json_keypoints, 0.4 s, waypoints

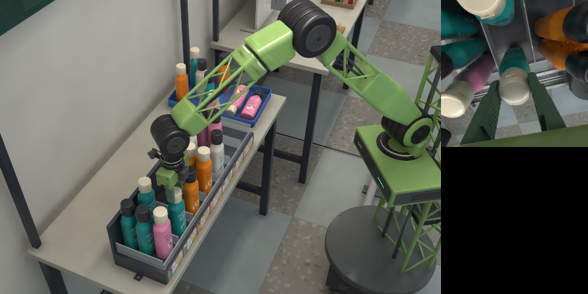R 917 231 228, 0 0 -100, -57 -82 0, 39. Base. Camera 960 1293 1374, -13 -73 -67, -99 17 0
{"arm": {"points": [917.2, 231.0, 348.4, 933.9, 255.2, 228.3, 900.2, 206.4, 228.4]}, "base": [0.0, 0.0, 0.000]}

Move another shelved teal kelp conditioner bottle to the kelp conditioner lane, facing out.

{"arm": {"points": [917.5, 230.9, 349.4, 939.3, 263.1, 229.3, 894.8, 198.5, 229.5]}, "base": [0.0, -0.1, 0.000]}
